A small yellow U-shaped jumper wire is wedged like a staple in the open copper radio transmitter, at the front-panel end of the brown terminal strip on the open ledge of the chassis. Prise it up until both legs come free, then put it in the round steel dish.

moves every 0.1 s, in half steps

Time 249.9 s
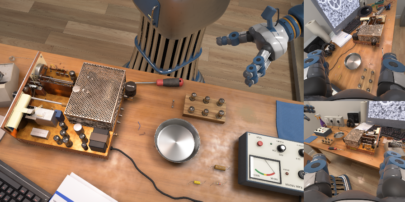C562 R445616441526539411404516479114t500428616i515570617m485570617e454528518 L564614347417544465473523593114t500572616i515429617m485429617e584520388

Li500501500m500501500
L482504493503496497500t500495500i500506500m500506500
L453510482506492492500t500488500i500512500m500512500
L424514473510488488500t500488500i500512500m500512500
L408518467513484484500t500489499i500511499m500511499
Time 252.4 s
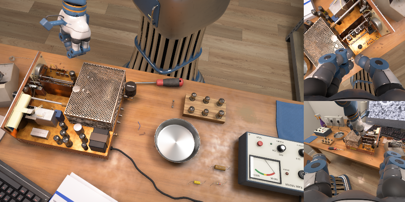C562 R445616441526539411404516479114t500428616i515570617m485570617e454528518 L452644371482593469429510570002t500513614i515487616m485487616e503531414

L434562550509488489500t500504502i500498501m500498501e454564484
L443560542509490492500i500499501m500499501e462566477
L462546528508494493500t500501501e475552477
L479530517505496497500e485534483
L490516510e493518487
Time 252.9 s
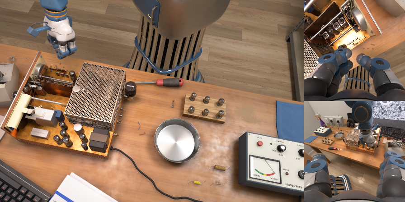C562 R445616441526539411404516479114t500428616i515570617m485570617e454528518 L440657380490596474425510566007t500516616i515486617m485486617e494546409

L495506503500498500500e498508490
L499502502
hold
hold
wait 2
L491506495
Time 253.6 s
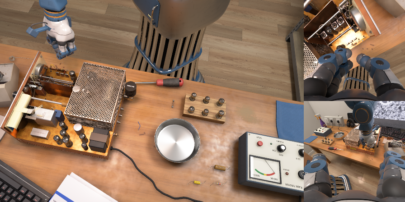C562 R445616441526539411404516479114t500428616i515570617m485570617e454528518 L440657380491596473425511565007t500516616i515486617m485486617e494547408

L481516492500502500500e496524479
L475522490
L473526489
L473524492502502501500
L479524494e495534481
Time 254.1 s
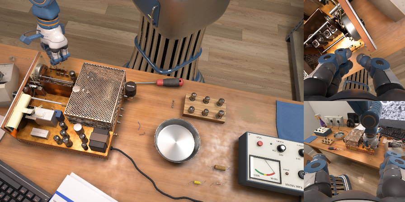C562 R445616441526539411404516479114t500428616i515570617m485570617e454528518 L433663377490596474426510566007t500516616i515486617m485486617e491556404

L487522494e497528485
L494522498
L497522500
L499522502
L502520501
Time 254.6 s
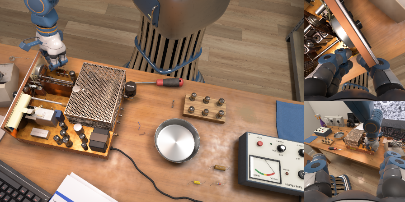C562 R445616441526539411404516479114t500428616i515570617m485570617e454528518 L431669377490596474426510566007t500516616i515486617m485486617e490563402

L500514500
L500506500
hold
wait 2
L502500501
L503500500t500497500i500502501m500502501
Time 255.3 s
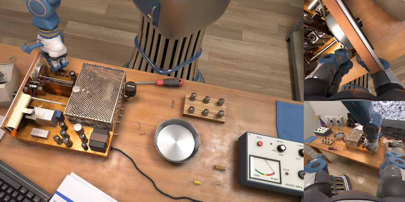C562 R445616441526539411404516479114t500428616i515570617m485570617e454528518 L431672377490596474426510566007t500516616i515486617m485486617e489564402

Lt500495500i500505503m500505503
Lt500495500i500506502m500506502
Lt500495500i500507500m500506501
Li500506498
L500498500t500497498
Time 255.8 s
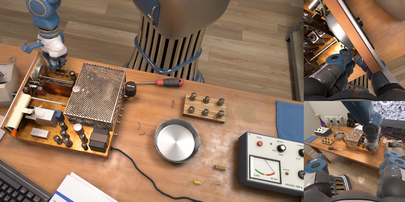C562 R445616441526539411404516479114t500428616i515570617m485570617e454528518 L431672377490596474426510566000t500510616i515492620m484492620e489564402

L500496500t500495497i500505498m500504498
L500494500t500497498i500503499
L500492500t500499500i500501500m500501500
L502492501
L502492501
